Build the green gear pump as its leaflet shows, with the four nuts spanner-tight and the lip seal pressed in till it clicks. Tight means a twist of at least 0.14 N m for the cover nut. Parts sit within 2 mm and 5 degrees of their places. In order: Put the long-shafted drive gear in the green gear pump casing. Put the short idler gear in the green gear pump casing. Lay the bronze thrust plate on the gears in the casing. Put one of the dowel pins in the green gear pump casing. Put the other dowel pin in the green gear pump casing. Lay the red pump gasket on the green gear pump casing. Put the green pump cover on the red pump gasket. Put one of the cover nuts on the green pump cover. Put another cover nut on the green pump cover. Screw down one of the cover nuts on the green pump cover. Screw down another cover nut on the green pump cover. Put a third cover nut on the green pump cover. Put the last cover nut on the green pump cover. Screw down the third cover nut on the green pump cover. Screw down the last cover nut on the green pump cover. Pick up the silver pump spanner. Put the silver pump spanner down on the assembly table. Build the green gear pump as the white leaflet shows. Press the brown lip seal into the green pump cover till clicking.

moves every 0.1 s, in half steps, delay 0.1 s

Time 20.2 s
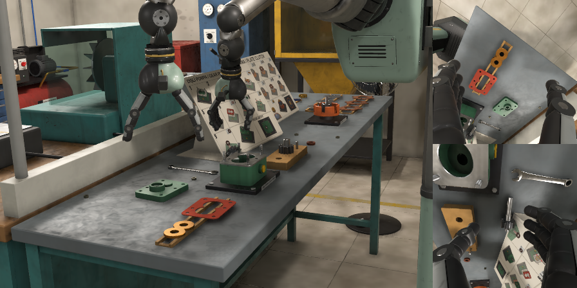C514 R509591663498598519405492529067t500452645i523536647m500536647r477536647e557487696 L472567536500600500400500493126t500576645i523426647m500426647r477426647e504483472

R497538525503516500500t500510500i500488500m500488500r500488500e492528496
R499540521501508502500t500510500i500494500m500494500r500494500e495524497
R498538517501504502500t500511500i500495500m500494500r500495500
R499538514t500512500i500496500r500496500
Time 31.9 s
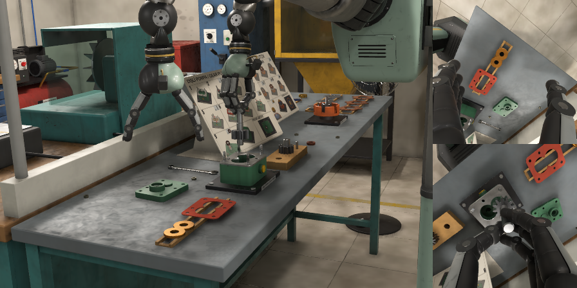C514 R515573630494598481418484445000t500494644i523502645m500511646r477497642e563476699 L472567536500600500400500493126t500576645i523426647m500426647r477426647e504482472

hold
Rt500513494i500499500
R505496503
hold
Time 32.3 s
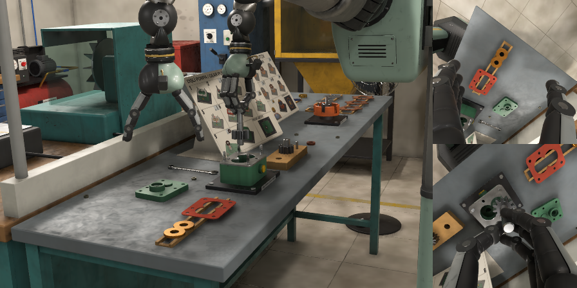C514 R515572630494598481418484445000t500494644i523503645m500511646r477497642e563476699 L473567536500600500400500493126t500576645i523426647m500426647r477426647e504482472

hold
hold
R501514502508500501500
R500530503516500500500
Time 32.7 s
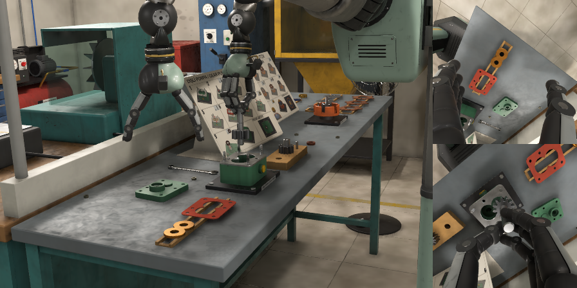C514 R515573630494598482418485445000t500494644i523503645m500511646r477497642e563476699 L473567536500600500400500493126t500576645i523426647m500426647r477426647e504482472

R500538503514500499500
R501538502
R504540502
R505538503e488520492
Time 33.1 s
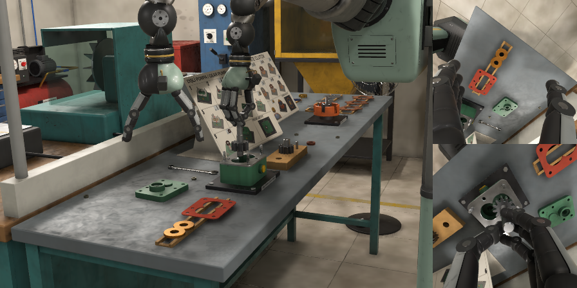C514 R514581630495599490418490444000t500494644i523503645m500511646r477497642e557478694 L472567536500600500400500493126t500576645i523426647m500426647r477426647e504482472

R505522503500500500500e492510494
hold
hold
R503496500
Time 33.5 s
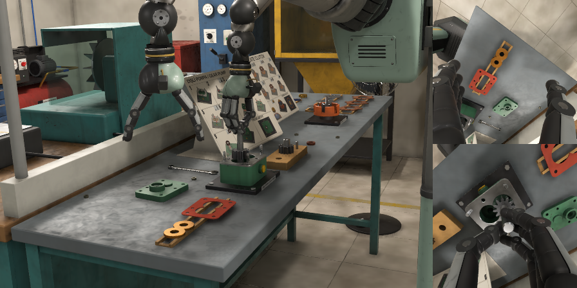C514 R514586631495599490418490444000t500494644i523503645m500511646r477497642e555481693 L473567536500600500400500493126t500576645i523426647m500426647r477426647e504482472

hold
R503502500500500500500
R503506500502500499500
R503508500
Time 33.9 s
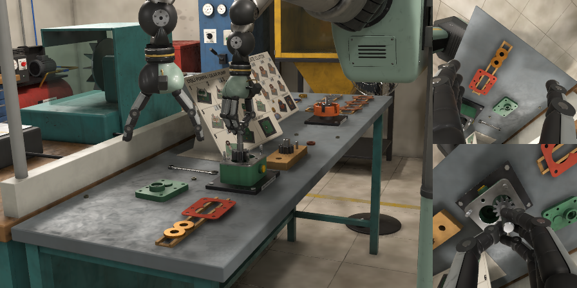C514 R514587630495599490418491444000t500494644i523503645m500511646r477497642e555482693 L473567536500600500400500493126t500576645i523426647m500426647r477426647e504482472

R503508500
R503508500
R504506502
R504506502
